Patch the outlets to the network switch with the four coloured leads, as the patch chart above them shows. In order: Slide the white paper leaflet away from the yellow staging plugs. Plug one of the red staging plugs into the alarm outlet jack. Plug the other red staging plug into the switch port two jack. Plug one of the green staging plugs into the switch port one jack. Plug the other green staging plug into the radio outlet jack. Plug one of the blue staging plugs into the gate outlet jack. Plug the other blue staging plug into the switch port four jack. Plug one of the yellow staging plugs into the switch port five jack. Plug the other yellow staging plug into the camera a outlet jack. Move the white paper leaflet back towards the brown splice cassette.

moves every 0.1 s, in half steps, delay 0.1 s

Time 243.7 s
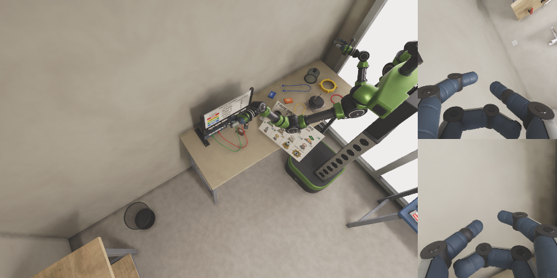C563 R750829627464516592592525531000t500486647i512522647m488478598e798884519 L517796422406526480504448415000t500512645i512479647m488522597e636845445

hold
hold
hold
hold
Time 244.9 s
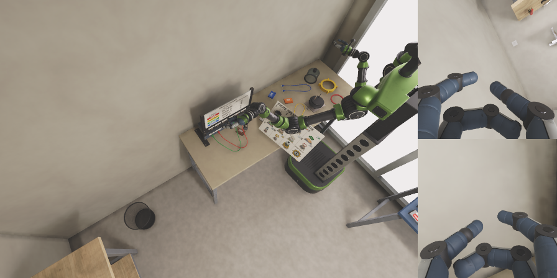C563 R749829626464516592592524532000t500486647i512522647m488478598e798884519 L516797421406527480503448415000t500512645i512479647m488522597e636845445

R454544471490482493500
R440560464487476489500
R429570459486472489500
R425576457484470488500
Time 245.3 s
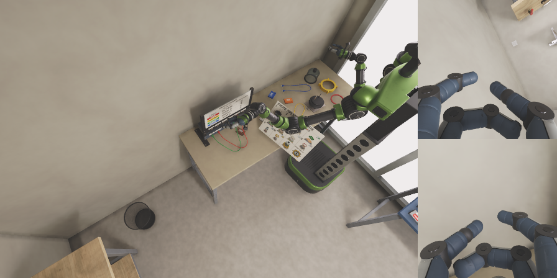C563 R739838620455524586589522541000t500486647i512522647m488478598e798884516 L516797421406527480503448415000t500512645i512479647m488522597e636845445

R422578454484470488500
R422576454484468488500
R422576454484468488500
R422576455484468488500
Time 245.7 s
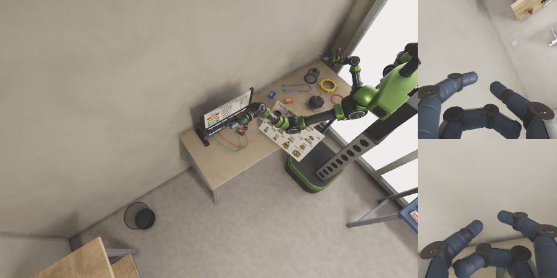C563 R725852612442535574581520555000t500486647i512522647m488478598e798884514 L516797421406527480503448415000t500512645i512479647m488522597e636845445

R422576455484468488500
R422576455484466488500
R422576455484466488500
R422576455484466488500
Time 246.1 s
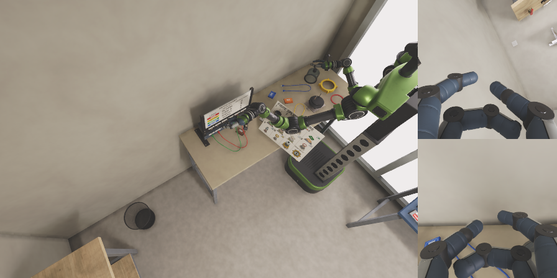C563 R710866603432547557571520568000t500486647i512522647m488478598e797884516 L516797421406527480503448415000t500512645i512479647m488522597e636845445

R422576455484466488500
R422576455485466486500
R421576457485466486500
R421576457483466485500
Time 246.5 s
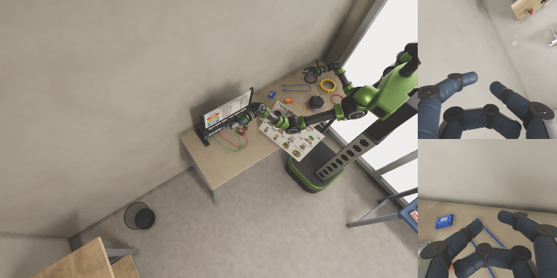C563 R695880595427557537557521579000t500486647i512522647m488478598e793883521 L516797421406527480503448415000t500512645i512479647m488522597e636845445

R422576455480468486500
R422576455478468485500
R424576459481470484500
R435576464483474485500
